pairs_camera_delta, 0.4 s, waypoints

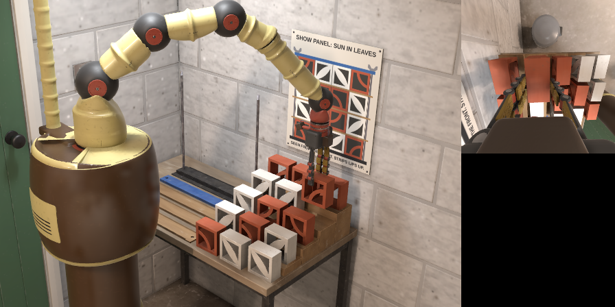R 293 80 2221, 0 91 41, -67 30 -68, 48. Base. Camera 1255, 1 -91 -41

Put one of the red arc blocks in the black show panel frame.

position x=-50 y=-63 z=+7 rotation rx=-0.2 ry=-0.8 rz=+0.2 grip=-10 | base forward=+1 left=+0 turn_left=+0.0
